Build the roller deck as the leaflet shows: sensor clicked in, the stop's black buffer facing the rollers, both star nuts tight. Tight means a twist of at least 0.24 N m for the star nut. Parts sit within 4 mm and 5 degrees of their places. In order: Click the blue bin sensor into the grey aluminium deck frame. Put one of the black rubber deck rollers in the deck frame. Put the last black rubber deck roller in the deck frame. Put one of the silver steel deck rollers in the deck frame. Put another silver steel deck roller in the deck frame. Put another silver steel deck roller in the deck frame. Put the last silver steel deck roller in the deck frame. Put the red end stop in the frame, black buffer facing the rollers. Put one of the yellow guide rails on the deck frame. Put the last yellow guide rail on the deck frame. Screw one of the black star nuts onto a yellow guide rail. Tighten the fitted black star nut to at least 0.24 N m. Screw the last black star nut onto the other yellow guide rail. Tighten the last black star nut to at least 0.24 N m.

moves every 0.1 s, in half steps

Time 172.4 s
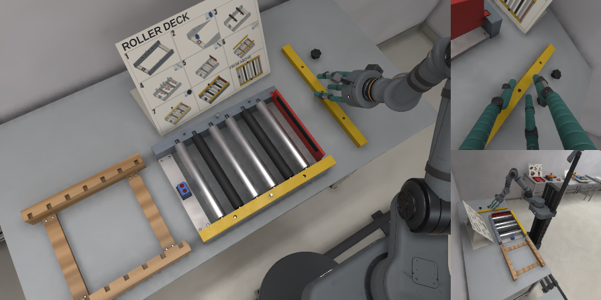C567 R589720404466576556462435565046e614607346

R500522498
R500514500500500498500
R500508500
R500504500
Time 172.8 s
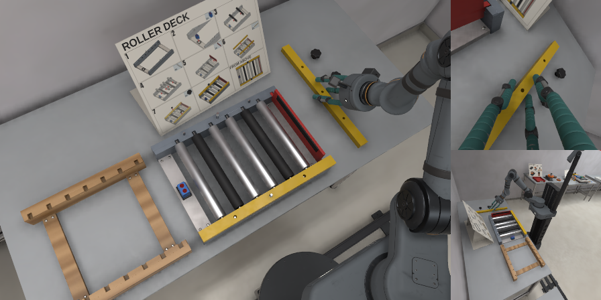C567 R589723404467576556461435565046e614610349

R500502500
hold
hold
R500500498500500500485
hold
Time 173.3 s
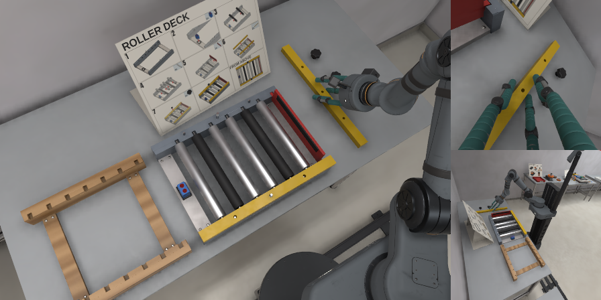C567 R589724404467576556461435565046e613610349

R500500500
hold
hold
hold
R500494500500500500465
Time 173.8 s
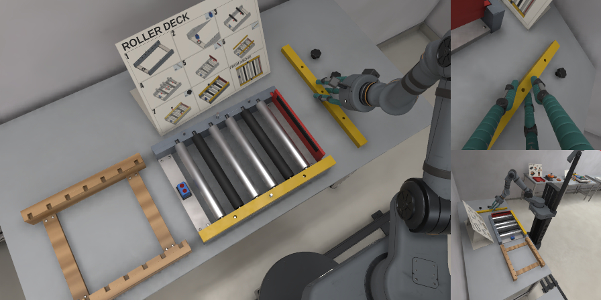C567 R589724404467576556461435565034e613610349

R500468500
R498438498500498502500
R497412490500496502500
R495400482500492500500
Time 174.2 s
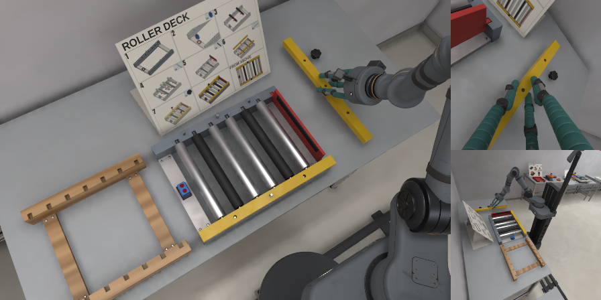C567 R588712403466576555461435565034e613601339

R493416465500480500500
R488442447502470502500
R479472438500464502500
R469492440498460502500e523496480
